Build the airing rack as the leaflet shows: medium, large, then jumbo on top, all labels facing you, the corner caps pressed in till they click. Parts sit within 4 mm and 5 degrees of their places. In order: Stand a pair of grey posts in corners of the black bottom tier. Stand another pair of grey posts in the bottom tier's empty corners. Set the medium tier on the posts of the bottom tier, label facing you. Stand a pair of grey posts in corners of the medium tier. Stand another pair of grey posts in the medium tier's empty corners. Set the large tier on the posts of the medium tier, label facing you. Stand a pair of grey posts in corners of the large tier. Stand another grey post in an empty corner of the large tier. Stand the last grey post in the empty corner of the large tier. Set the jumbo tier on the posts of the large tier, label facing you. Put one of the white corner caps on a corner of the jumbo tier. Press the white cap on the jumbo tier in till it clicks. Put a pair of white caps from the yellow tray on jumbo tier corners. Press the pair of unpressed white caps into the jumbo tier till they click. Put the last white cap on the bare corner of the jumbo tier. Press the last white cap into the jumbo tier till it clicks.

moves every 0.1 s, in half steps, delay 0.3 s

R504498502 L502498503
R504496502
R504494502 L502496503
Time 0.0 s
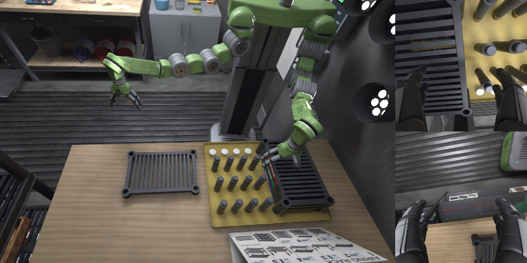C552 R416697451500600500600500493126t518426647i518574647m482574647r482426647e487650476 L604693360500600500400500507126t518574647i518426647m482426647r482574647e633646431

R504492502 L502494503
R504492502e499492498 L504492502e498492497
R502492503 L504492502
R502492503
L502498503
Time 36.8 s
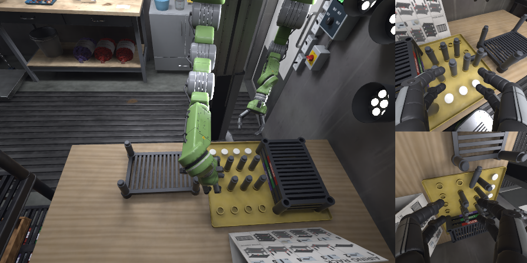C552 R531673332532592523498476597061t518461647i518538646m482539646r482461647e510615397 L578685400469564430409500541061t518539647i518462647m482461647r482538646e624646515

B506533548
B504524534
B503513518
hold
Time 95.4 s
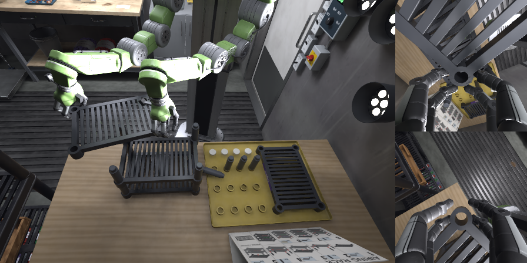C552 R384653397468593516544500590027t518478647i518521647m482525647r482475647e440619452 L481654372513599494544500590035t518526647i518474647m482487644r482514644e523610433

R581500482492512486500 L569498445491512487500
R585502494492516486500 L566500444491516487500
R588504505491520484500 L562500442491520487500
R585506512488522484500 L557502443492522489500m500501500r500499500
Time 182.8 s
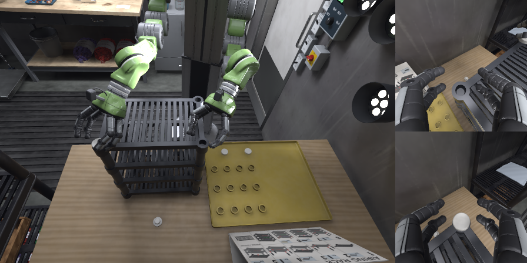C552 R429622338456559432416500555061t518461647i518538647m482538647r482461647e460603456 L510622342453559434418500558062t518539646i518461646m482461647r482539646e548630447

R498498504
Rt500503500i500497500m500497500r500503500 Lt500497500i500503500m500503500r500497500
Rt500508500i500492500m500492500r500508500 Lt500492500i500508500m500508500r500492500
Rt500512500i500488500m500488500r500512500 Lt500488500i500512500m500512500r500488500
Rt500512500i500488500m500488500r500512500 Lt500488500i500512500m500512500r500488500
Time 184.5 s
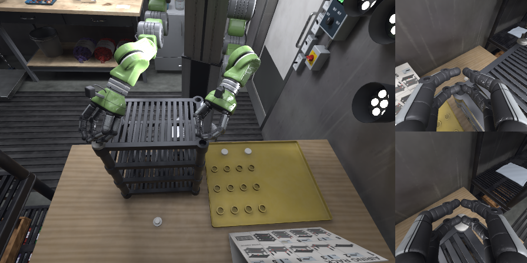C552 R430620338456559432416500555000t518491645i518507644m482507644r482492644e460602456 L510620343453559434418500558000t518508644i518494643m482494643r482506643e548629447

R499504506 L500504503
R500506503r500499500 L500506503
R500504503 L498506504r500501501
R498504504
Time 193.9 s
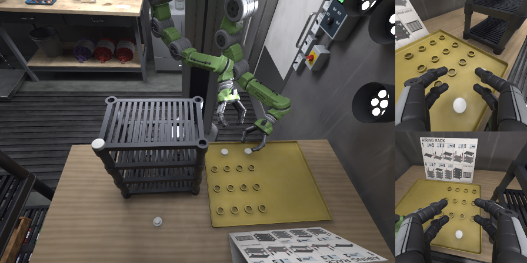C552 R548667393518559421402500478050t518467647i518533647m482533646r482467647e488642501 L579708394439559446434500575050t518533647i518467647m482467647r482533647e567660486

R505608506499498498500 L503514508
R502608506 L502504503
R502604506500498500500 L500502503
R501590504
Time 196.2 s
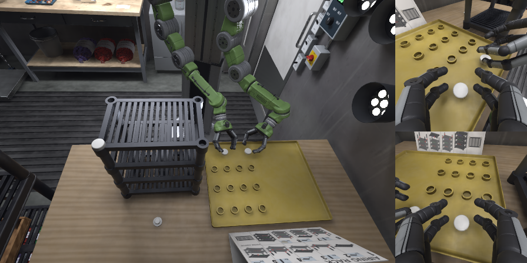C552 R552718395520559422403500475050t518467647i518533647m482533646r482467647e491653499 L583717397439559447434500575050t518533647i518467647m482467647r482533647e569661485

R500528503t500503500i500497500m500498500r500503500 L498530501t500497500i500503500m500503500r500496500
R500524503t500509500i500492500m500492500r500509500 L500524503500500500500t500491500i500508500m500509500r500491500
R500514503t500502500i500498500m500499500r500502500 L498516504t500497499i500504499m500505499r500495499
Rt500509498i500487497m500487497r500513497 Lt500487497i500518496m500519495r500482495
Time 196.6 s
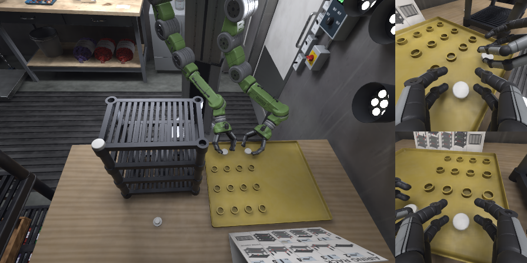C552 R551722395520559422403500475050t518467647i518533647m482533646r482467647e492653498 L583722397439559447435500576050t518533647i518467647m482467647r482533647e570662484

Rt500502500i500498500m500498500r500502500 Lt500496500i500503500m500504500r500496500
Rt500504500i500496500m500496500r500504500 Li500503501m500499501r500501501
Rt500503499i500495499m500494499r500506499 L500498503t500498499i500504499m500508498r500492498
Rt500515495i500478493m500478493r500523492 Lt500487495i500520493m500523492r500477492
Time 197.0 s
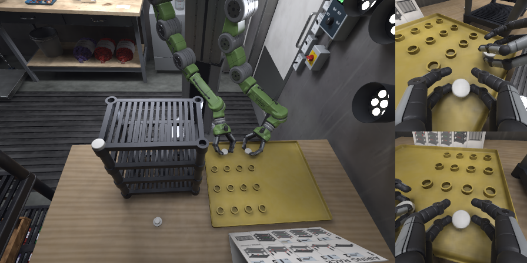C552 R551725395520559422403500475033t518475646i518524646m482526645r482475646e493653497 L583725397439559447435500576029t518523645i518478645m482476646r482524646e571662483

Rt500523490i500467484m500465484r500535483 Lt500480492i500528487m500532486r500468486
Rt500518492i500474487m500467485r500533484 Lt500487495i500519492m500528489r500472489
Rt500489505i500516507m500498501r500500501 Lt500511505i500484507m500502501r500499501
R498490504 L498490501
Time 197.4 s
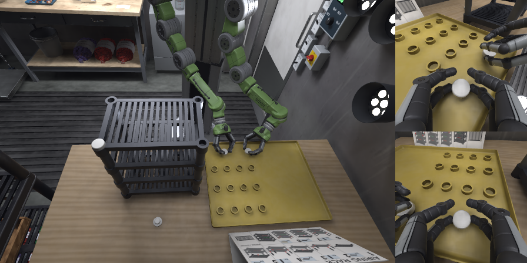C552 R551725395520559422403500475011t518485643i518512643m482524646r482477646e493653496 L583725397439559447435500576010t518515643i518489642m482476646r482523646e571662483

R498478504t500488505m500497501 L498478501r500498501
R498452501 L500458503500502500500
R498424501m500495500r500503500 L500440503m500504499r500495499e495498506
R498402504499502498500m500495499r500504500 L498422501500504500500i500499500m500505499e496498505
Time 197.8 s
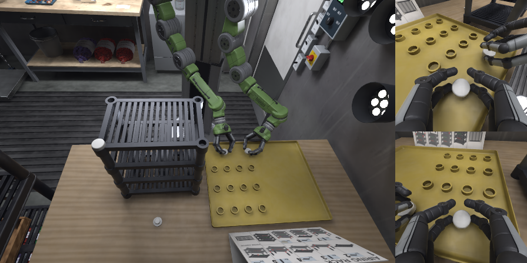C552 R551723395521559422403500475020t518481646i518517646m482525647r482476647e493653497 L583724397439559447435500576021t518520646i518482646m482475647r482525647e571662483

R498392504m500494499e493490510 L497410502498506501500r500494499e500490500
R500386503498504501500r500505499 L497404502498506501500m500506498r500494498
R500386503r500506499 L494406502500506500500
R498386501500504500500m500494498r500507498 L483406500500508500500m500507498r500493498
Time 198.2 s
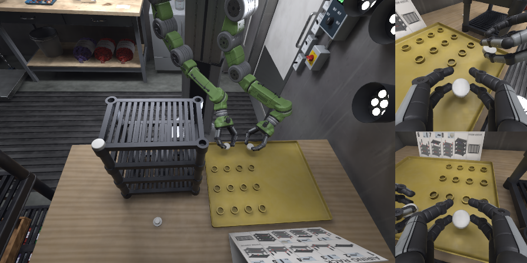C552 R551707395520559422403501475027t518478646i518521647m482524648r482475648e490652501 L583710397438559448436500577027t518522647i518478647m482475648r482525648e569661485

R498384501 L473408500r500493498
R498384501500504500500r500508498 L463412500500506503500m500508498
R497386502m500493498r500508498 L457414502500506503500r500492498
R491386502500504500500r500508497 L452416503500506500500
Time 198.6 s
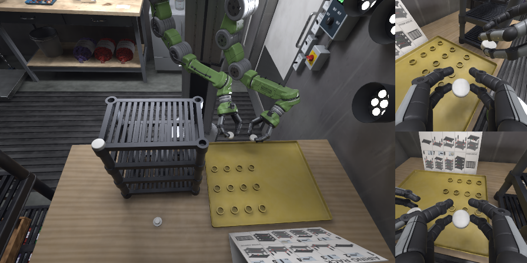C552 R551683395519559421403500477027t518478646i518521647m482524647r482475648e488649503 L581690397436559451439501580027t518522647i518478647m482476647r482524647e569658485

R484386502500506500500m500492498 L448418501500506500500m500509498
R474388502500508500500r500509497 L446420500m500509497r500491497
R464392502500510500500m500492497 L444424501500504503500m500510497
R453396500500512500500m500491497 L441424501
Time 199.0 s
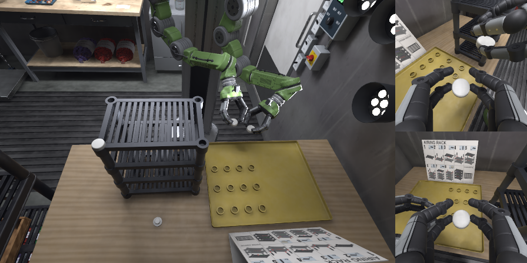C552 R550658395517559421402501480027t518478646i518521647m482524647r482476647e490642501 L571672397435560453442500582028t518522647i518478647m482476647r482524647e567654486

R443402500500512500500r500510497 L441424501500504500500m500510497r500490497
R430414499500514500500 L441426501500506500500m500511497
R417424499498516501500m500490497 L438426501
R407438499500518503500r500511497 L436428500498504501500r500489497
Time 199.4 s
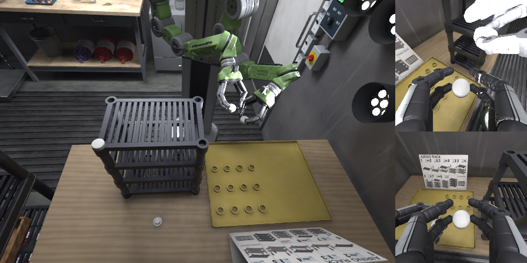C552 R542636395511559420401501487027t518478646i518521647m482524647r482476647e491634499 L559656396433559455444500583028t518522647i518478647m482476647r482524647e564650486

R400450499501520502500 L436430500498506501500m500512497
R394460498500522500500m500489497 L434432501500508500500
R392468498500522500500 L433434500501508502500r500488497
R390472496500522500500r500512497 L429436498500508503500m500513497
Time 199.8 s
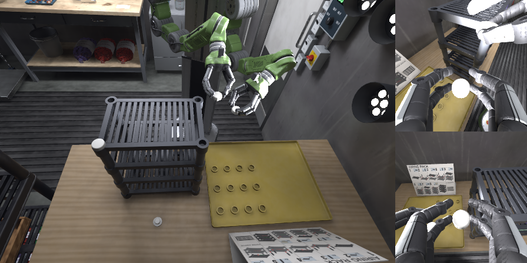C552 R523621394501559419400500498027t518478646i518521647m482524647r482476647e487629497 L546641396432559457447500585028t518522647i518478647m482476647r482524647e563645483

R390476496500522500500m500488497 L426440497498508501500m500513496r500487497
R389482497500522500500 L422446498498512501500e489482461
R390486499501524502500r500513497 L419454498500514500500m500513496r500487496
R389490497501524502500m500487496 L419468495500516500500m500514496r500486496
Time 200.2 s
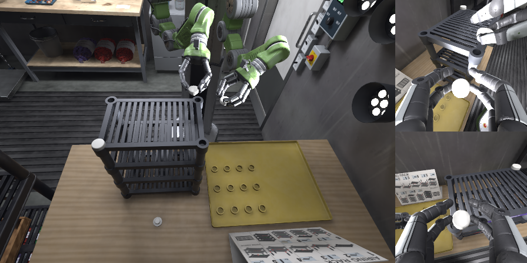C552 R500614392489559420401501514027t518478646i518521647m482524647r482476647e481627496 L531627395429559461452500588028t518522647i518478647m482476647r482524647e561639478

R389492497498526501500 L424478494498516501500
R389498497498526501500r500513496 L440492497498514501500
R389502497500526500500m500486496 L458502501498510501500r500485496
R389508497500528500500r500514496 L480506503500506500500m500515495r500485495
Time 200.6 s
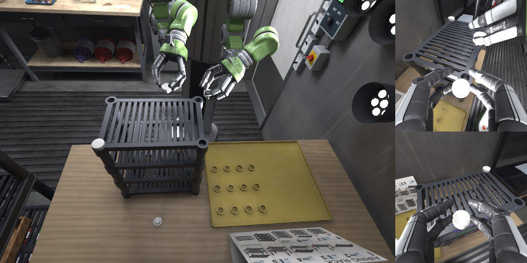C552 R476612391476559423405500530027t518478646i518521647m482524647r482477647e475626494 L514619393426559469462500592028t518522647i518478647m482477647r482524647e558634470

R392512498500528500500 L492506503
R393516496500528503500m500485496 Lr500484495
R396518497500526503500r500514495
R412522498500522500500m500485495r500515495 L500500503m500516495
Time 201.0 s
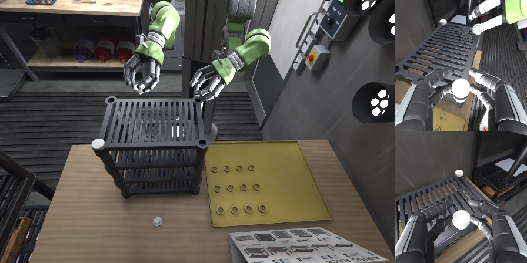C552 R451613390461559429413501549027t518478646i518521647m482524647r482477647e469626492 L506619393424559474468500595028t518522647i518478647m482476647r482524647e555634467

R433520500500518500500 Lr500484495
R458518501m500484495 Lr500483495
R481512501498504501500r500515495
R494504505 Lm500517494
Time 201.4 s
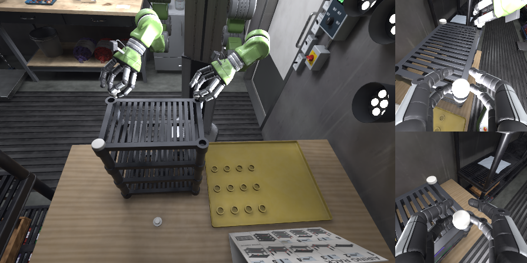C552 R431618388449559437422501563027t518478646i518521647m482524647r482477647e463627489 L506620393424559474468500595028t518522647i518478647m482476647r482524647e555634467

R499500506500502500500m500483495 Lr500483494
Rr500516495 Lr500482494
hold
Rm500483494 Lm500518494
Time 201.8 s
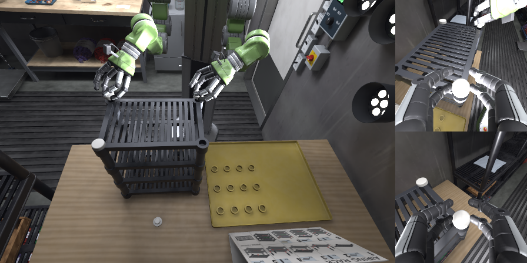C552 R426620388447559439425500566027t518478646i518521647m482524647r482477647e461629489 L506620393424559474468500595028t518522647i518478647m482477647r482524647e555634467

Rm500482494r500516494
Rr500517494 Lr500481494
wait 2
Rm500481494 Lm500519493
Lr500480493
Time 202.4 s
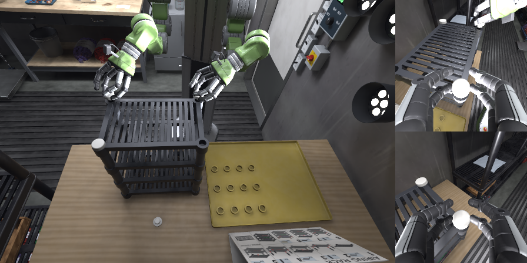C552 R426620388447559439425500566027t518478646i518521647m482523647r482477647e461628489 L506620393424559474468500595028t518522647i518478647m482477647r482524647e555634467

R502500503r500518494
L502498503
Rm500481493 Lm500520493
Rm500480493 Lr500479493
hold
R500502503r500519494 L498504504
R498510501e498502504 L498512504
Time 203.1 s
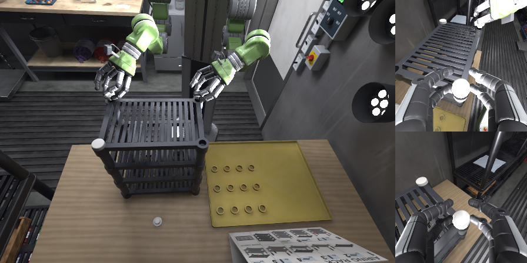C552 R427620388447559439425500566027t518478646i518521647m482523647r482477647e462629489 L506620393424559474468500595028t518522647i518478647m482477647r482524647e555634467

R498516501t500498500i500503500m500482493r500517494e499504506 L500518503t500502500i500498500m500518493r500480493
R500518503e500506507 L500518503r500481493
R500512503i500502500 L500514503
R500504503r500517494
